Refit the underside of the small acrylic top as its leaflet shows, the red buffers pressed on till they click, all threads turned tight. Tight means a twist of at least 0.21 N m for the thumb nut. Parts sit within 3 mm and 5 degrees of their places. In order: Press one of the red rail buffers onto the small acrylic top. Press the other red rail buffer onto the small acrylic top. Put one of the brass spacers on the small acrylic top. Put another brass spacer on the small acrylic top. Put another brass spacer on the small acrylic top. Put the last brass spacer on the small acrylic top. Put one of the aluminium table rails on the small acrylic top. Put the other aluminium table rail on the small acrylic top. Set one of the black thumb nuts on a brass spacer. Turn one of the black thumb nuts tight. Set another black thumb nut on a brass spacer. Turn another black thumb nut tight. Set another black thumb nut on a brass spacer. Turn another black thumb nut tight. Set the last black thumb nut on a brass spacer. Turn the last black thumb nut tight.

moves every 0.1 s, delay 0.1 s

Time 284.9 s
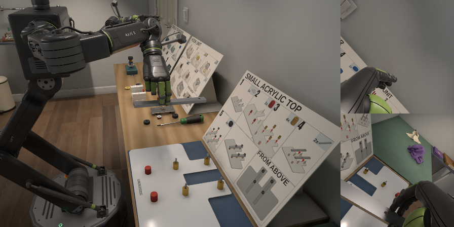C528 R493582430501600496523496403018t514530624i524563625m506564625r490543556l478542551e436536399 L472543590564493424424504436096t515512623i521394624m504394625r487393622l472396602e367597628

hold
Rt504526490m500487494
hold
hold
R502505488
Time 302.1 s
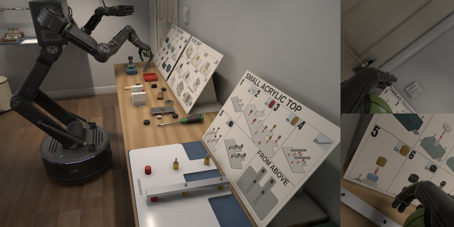C528 R457622680504600499600496496035t514522624i523572625m506572625r490540566l479539560e401591612 L420542727563493423423505436096t515512623i521394624m504394625r487393622l472396602e317598767

R500516496
R500516499
R500513500e499502499
R499507499
hold
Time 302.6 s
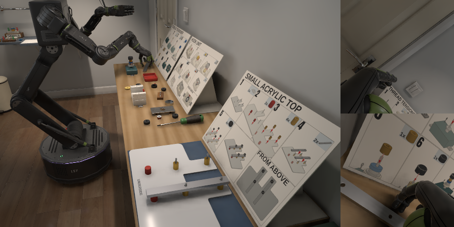C528 R457631678503600500600497496035t514522624i523572625m506572625r490540566l479539560e399594610 L420542727563493423423505436096t515512623i521394624m504394625r487393622l472396602e317598767

R499501498
Rt500500501
Rt500505501i500495501m500495501
Rt500511500i500489500m500489500
Rt500512500i500489500m500488500
Rt500505499i500498499m500499499
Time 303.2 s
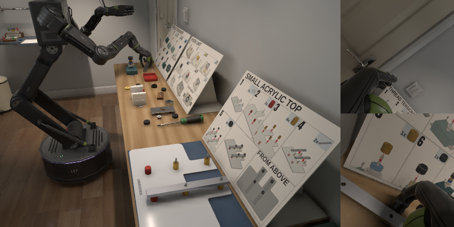C528 R457631678503600501600497496029t515523625i523567626m506567626r490540566l479539560e399594610 L420542727563493423423505436096t515512623i521394624m504394625r487393622l472396602e317598767

Rt501508498i500499499m500499499r500500499l500500499
Rt502516495i499495498m500496497r500500497l500500497
Rt502521493i499492497m500492496l501500497
Rt502519494r500500497
Rt502520494i499490497m500491497r500500497l501501498
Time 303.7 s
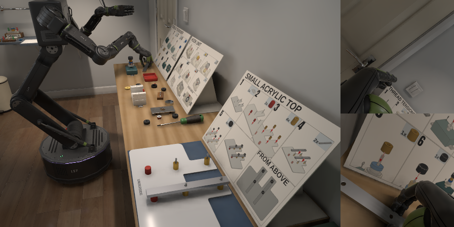C528 R457631678503600501600497496020t515529624i523564625m506564624r491540564l479539557e399594609 L420542727563493423423505436096t515512623i521394624m504394625r487393622l472396602e317598767

Rl500500498
Rr499500497l500500498
R500499499r499500497l500500498
R500489498500499500500
R499477496500497499500m499491496r500501497l500501498
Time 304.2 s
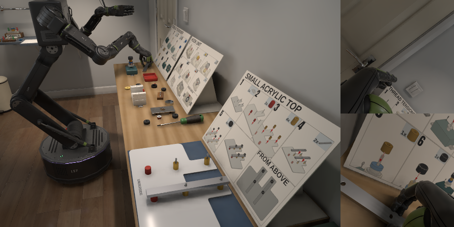C528 R457631678502600500600498496019t515530624i524564625m507563625r490540559l479540554e399594610 L420542727563493423423505436096t515512623i521394624m504394625r487393622l472396602e317598767

R498467490500492499500
R497464481500489500500
R497469472500487500500r500501499l500501498
R496479467500487499500
R496487469500491500500e499494465
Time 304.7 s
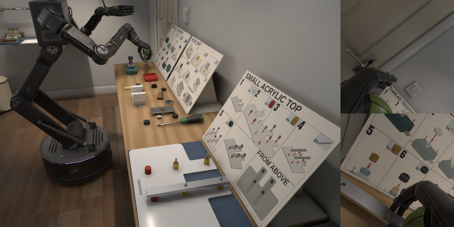C528 R456615669503600500599497514019t515530624i524564625m506563624r490541557l478541552e402591599 L420542727563493423423505436096t515512623i521394624m504394625r487393622l472396602e317598767

R497492476501494500500r500502499
R498495487
R498498495500499500500
hold
hold
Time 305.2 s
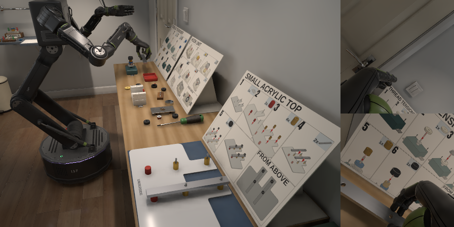C528 R455613661503600501598497522019t515530624i524564625m506563624r490543556l478542551e401589587 L420542727563493423423505436096t515512623i521394624m504394625r487393622l472396602e317598767

hold
hold
R500499499
hold
R500499499
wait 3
B500497500
B501491500
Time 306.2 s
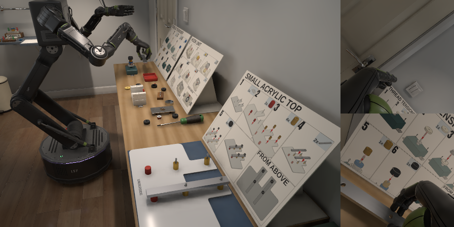C528 R456613661503600501598497521019t515530624i524564625m506563624r490543556l478542551e401589587 L420542727563493423423505436096t515512623i521394624m504394625r487393622l472396602e317598767

B501485500
B502479500
B502473500
B503467500
B503462500
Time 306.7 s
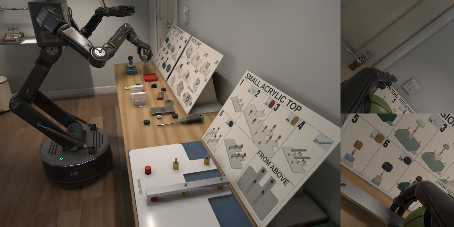C528 R459613652503600501598497521019t515530624i524564625m506563624r490543556l478542551e404589578 L423542719563493423423505436096t515512623i521394624m504394625r487393622l472396602e320598759

B504457500
B504452500
B504448500
B505444500
B505440500
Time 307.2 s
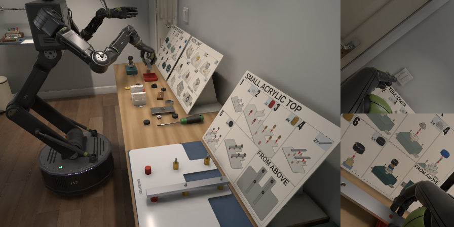C528 R466613629503600501598497521019t515530624i524564625m506563624r490543556l478542551e412589555 L431542695563493423423505436096t515512623i521394624m504394625r487393622l472396602e328598735

B505436500
B506433500
B506432500
B506431500
B506429500
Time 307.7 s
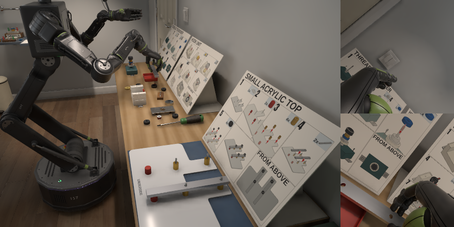C528 R478613595503600501598497521019t515530624i524564625m506563624r490543556l478542551e423589522 L442542661563493423423505436096t515512623i521394624m504394625r487393622l472396602e339598702

B506428499
B506428499
B506429500
B506431500
B506432500
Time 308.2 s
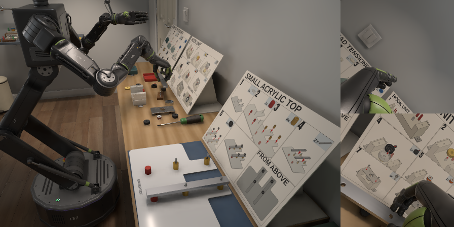C528 R490613557503600501598497521019t515530624i524564625m506563624r490543556l478542551e436589484 L455542624563493423423505437096t515512623i521394624m504394625r487393622l472396602e351598665

Rt501519494 B505434500
B505436500
B505440500
B505442500
B505447500
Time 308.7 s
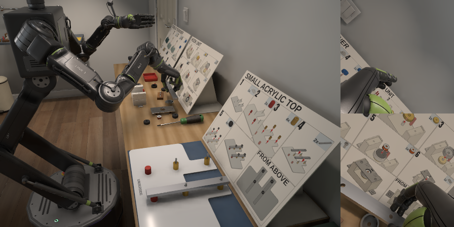C528 R501613523503600501598497521019t515530624i524564625m506563624r490543556l478542551e447589450 L466542590563493423423505437096t515512623i521394624m504394625r487393622l472396602e362598631

B504451500
B504456500
B503461500
B503467500
B502473500
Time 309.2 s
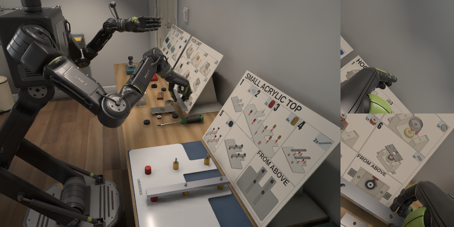C528 R510613498503600501598497521019t515530624i524564625m506563624r490543556l478542551e455589425 L474542565563493423423505437096t515512623i521394624m504394625r487393622l472396602e371598606

B502478500
B501484500
B501490500
hold
hold
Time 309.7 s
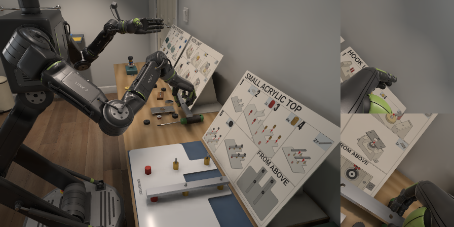C528 R513613488503600501598497521019t515530624i524564625m506563624r490543556l478542551e459589415 L478542554563493423423505437096t515512623i521394624m504394625r487393622l472396602e374598595

hold
R497498485500495500500
R495497468500490500500
R495497461500486499500
R495497463500483499500
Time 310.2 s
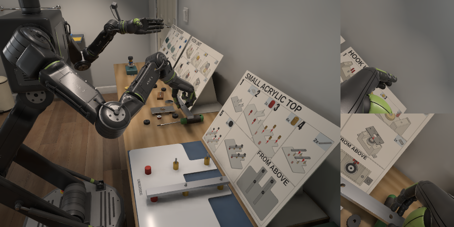C528 R512613482503600501596497528019t515530624i524563625m506563624r490543556l478542551e457588407 L478542555563493423423505437096t515512623i521394624m504394625r487393622l472396602e374598595

R496497466501482500500
R496497469501481500500
R496497469500481499500
R495498468500481500500
R495498468500481500500
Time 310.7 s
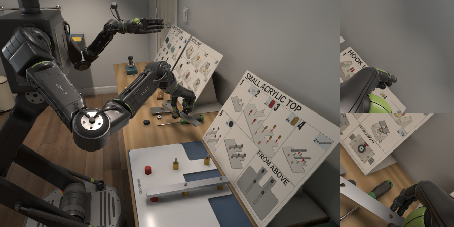C528 R510612464503600502581496559019t515530624i524563625m506563624r490543556l478542551e448582386 L478542555563493423423505437096t515512623i521394624m504394625r487393622l472396602e374598595

R495498469500482500500
R496497469500482500500
R496498469500481500500
R495497469500481499500
R495497469500481499500
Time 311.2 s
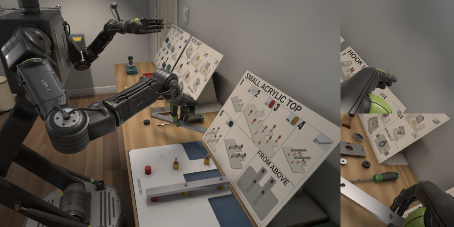C528 R508612446502600503555497583019t515530624i524563625m506563624r490543556l478542551e441574374 L478542555563493423423505437096t515512623i521394624m504394625r487393622l472396602e374598595

R495498469500481500500
R495498470500481500500
R495498470500481500500
R495498470499481500500
R495498470499481499500
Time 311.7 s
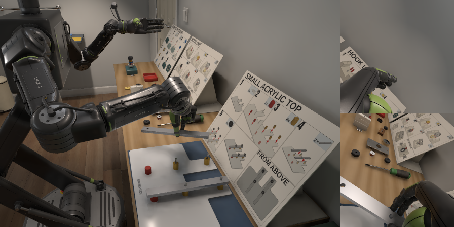C528 R506611429501600504523496597019t515530624i524563625m506563624r490543556l478542551e437570369 L478542554563493423423505437096t515512623i521394624m504394625r487393622l472396602e374598595

R495499469500481499500
R495500467500481500500
R495502467499482500500
R495507471499486500500e505497502
R495511478499491500500e503499501
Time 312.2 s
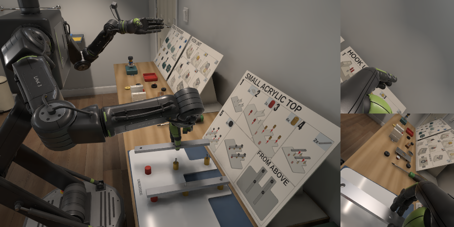C528 R504612411500600504487496599019t515530624i524563625m506563624r490543556l478542551e439568370 L478542554563493423423505437096t515512623i521394624m504394625r487393622l472396602e374598595

R497507488499495500500e502500501
hold
hold
hold
hold
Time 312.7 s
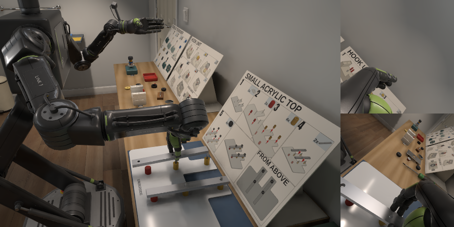C528 R503615405499600504478496598019t515530624i524563625m506563624r490543556l478542551e439568370 L478542554563493423423505437096t515512623i521394624m504394625r487393622l472396602e374598595

R499498500
R500500502499500501500
R503503505498499504500
R505505507496498505500
R506505508496498505500
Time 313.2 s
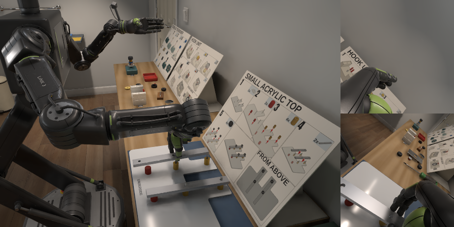C528 R504617406496600502478497597019t515530624i524563625m506563624r490543556l478542551e441569372 L478542554563493423423505437096t515512623i521394624m504394625r487393622l472396602e374598595

R504504507497499504500
R501503505
R499503502
R499503500
R499502500
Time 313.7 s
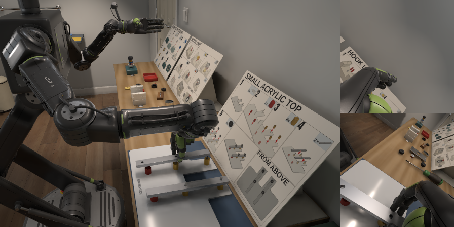C528 R505620408491600498476500597019t515530624i524563625m506563624r490543556l478542551e446571377 L478542554563493423423505437096t515512623i521394624m504394625r487393622l472396602e374598595

hold
hold
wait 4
R498498501
hold
hold
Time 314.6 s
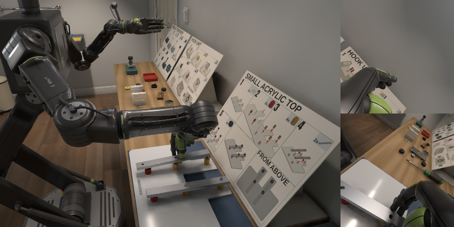C528 R505620408491600498476500597019t515530624i524563625m506563624r490543556l478542551e446571377 L478542554563493423423505437096t515512623i521394624m504394625r487393622l472396602e374598595

hold
R499501501
R499504501
R499506500
R499506500
R499506500
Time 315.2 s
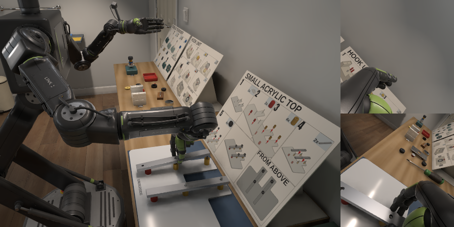C528 R505621408492600498476500597019t515530624i524563625m506563624r490543556l478542551e446571377 L477542554563493423423505437096t515512623i521394624m504394625r487393622l472396602e374598595

hold
hold
R499498500
R499490500
R499484500
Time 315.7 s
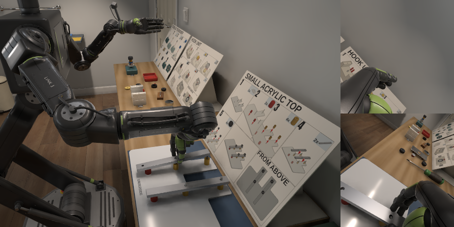C528 R505621408491600498476500597019t515529624i524563625m506563624r490543556l478542551e446571377 L478542555563493423423505437096t515512623i521394624m504394625r487393622l472396602e374598595

R499479500
R498478501
R498480501
R499488500
hold
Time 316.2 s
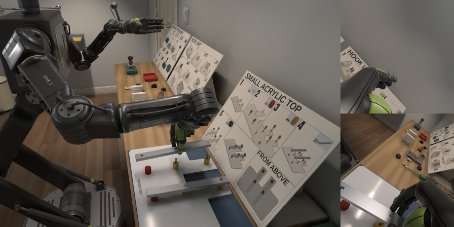C528 R505611408491600498476500597019t515529624i524563625m506563624r490543556l478542551e446568376 L477542554563493423423505437096t515512623i521394624m504394625r487393622l472396602e374598595

hold
hold
R498498500500505500500
R497498500500511500500
R497498500500515501500
R498498499500518501500
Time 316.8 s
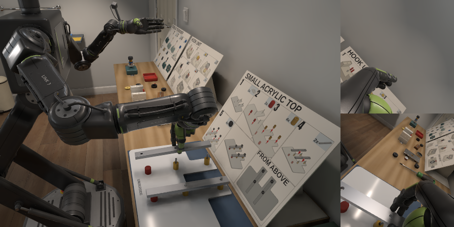C528 R505611408491600498484500599019t515529624i524563625m506563624r490543556l478542551e444568374 L478542555563493423423505437096t515512623i521394624m504394625r487393622l472396602e374598595

R498498499500519500500
R498498500500519500500
R498498500501518500500e483490486
R498498499501518500500
R498498499500519501500
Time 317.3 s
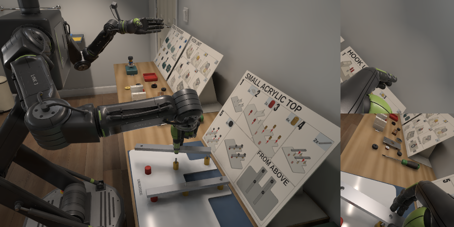C528 R504611408490600502519500598019t515529624i524563625m506563624r490543556l478542551e436565366 L478542554563493423423505437096t515512623i521394624m504394625r487393622l472396602e374598595

R498498500500519501500
R498498500500518500500
R498498500500518500500
R498498500501518500500
R498498500501519500500
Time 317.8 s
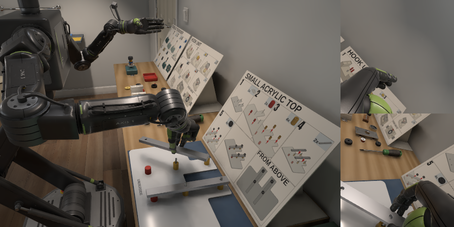C528 R504611408491599505551501586019t515529624i524563625m506563624r490543556l478542551e428559360 L478542554563493423423505437096t515512623i521394624m504394625r487393622l472396602e374598595

R498498500500519500500
R497498500500518501500
R497499500501518501500
R498499500501518500500
R498498500501518500500t503520494m500490496
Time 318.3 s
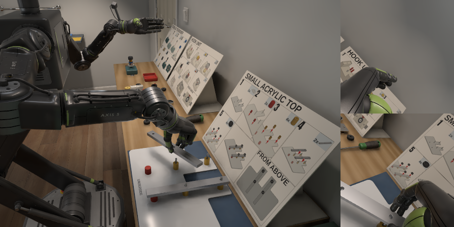C528 R503611407492599509578500562019t515529624i524563625m506563624r490543556l478542551e422550357 L478542554563493423423505437096t515512623i521394624m504394625r487393622l472396602e374598595

R498498500500519500500
R498498500500519500500
R498498500501519500500
R498498500501519500500
R498499500501518500500
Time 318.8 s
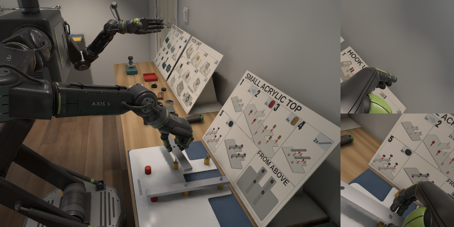C528 R503611407496599512595500531019t515529624i524563625m507563624r490543556l478542551e419543356 L478542554563493423423505437096t515512623i521394624m504394625r487393622l472396602e374598595

R498499500501518500500
R497498501500519501500
R497498501500519501500
R498498500501519500500
R498499500501519500500
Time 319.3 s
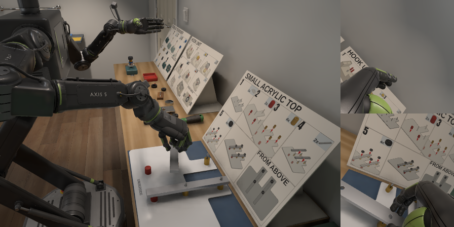C528 R502611407500599513600500497019t515529624i524563625m507563624r490543556l478542551e419543356 L478542554563493423423505437096t515512623i521394624m504394625r487393622l472396602e374598595

R498499501501519500500
R498499500501519500500
R498499500500518500500
R498499500500518500500
R497499501500519500500
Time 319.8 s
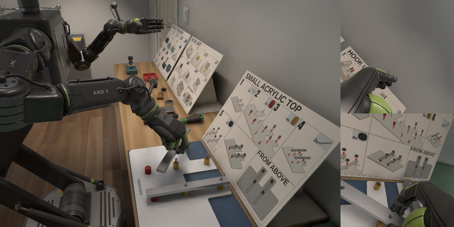C528 R502611407506599513593500462019t515529624i524563625m507563624r490543556l478542551e422550357 L478542554563493423423505437096t515512623i521394624m504394625r487393622l472396602e374598595

R497499501500519500500
R498499500501518500500
R498499500501518500500
R497499500500518500500
R498499501500518500500e513518511
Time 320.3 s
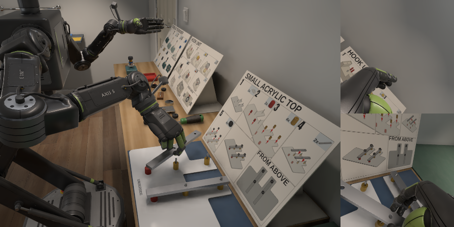C528 R501612406510599511574500432019t515529624i524563625m507563624r490543556l478542551e427561360 L478542554563493423423505437096t515512623i521394624m504394625r487393622l472396602e374598595

R498500501500518500500
R498500500500519500500
R498501500500519500500
R498500501500518500500
R498500501500517500500
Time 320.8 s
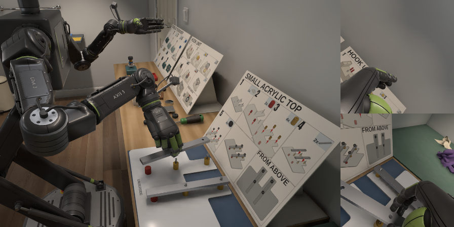C528 R501612406514599507546499411019t515529624i524563625m507563624r490543556l478542551e433571367 L478542555563493423423505437096t515512623i521394624m504394625r487393622l472396602e374598595

R499502501500515500500
R499503501500511500500e508504507
R499501501500506500500
hold
hold
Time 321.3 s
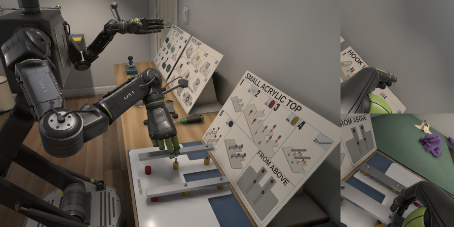C528 R501613407516599503523499403019t515529624i524563625m507563624r490543556l478542551e438575373 L478542555563493423423505437096t515512623i521394624m504394625r487393622l472396602e374598595

R500503500500499500500
R501507501499499501500
R501508502
R501508502499499500500
R500507501499499500500
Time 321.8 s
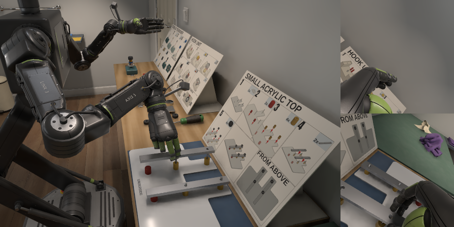C528 R501616407515599502524499403019t515529624i524563625m507563624r490543556l478542551e439577374 L478542555563493423423505437096t515512623i521394624m504394625r487393622l472396602e374598595

R499505500
R499503500
R499502500
R499501500
hold
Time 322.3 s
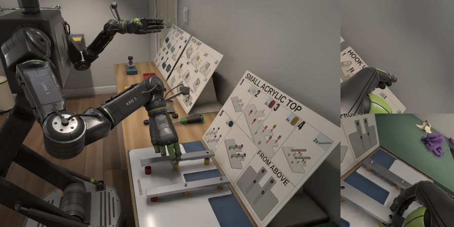C528 R502620407514599501525498403019t516529624i524563625m507563624r490543556l478542551e438578374 L478542555563493423423505437096t515512623i521394624m504394625r487393622l472396602e374598595

hold
hold
R499502500
R499506500
R499508500
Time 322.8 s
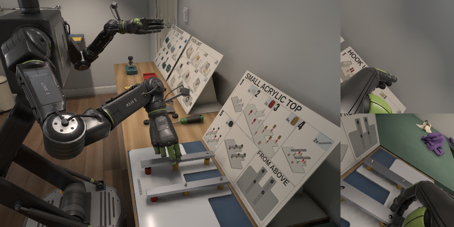C528 R502621407514599501525498403019t516529624i524563625m507563624r490543556l478542551e438578374 L478542555563493423423505437096t515512623i521394624m504394625r487393622l472396602e374598595

R499506501
R499502501
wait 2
R499501500t501515495i499493498m499493497
Rt500505499i500498500m500498500
Rt500499500i500501500m500501500
Rt500497500i500503500m500503500
Rt500495500i500505500m500505500
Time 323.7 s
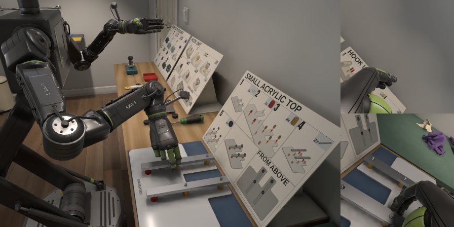C528 R502623407515599501525498403021t515528624i524564625m507564625r490543556l478542551e438579374 L477542555563493423423505437096t515512623i521394624m504394625r487393622l472396602e374598595

Rt500494500i500506500m500506500r500498504l500499504
Rt500496500i500504500m500505501r500499504l500499503
Rr500498507l501498506
Rl500500503
Rr500500504l500500503
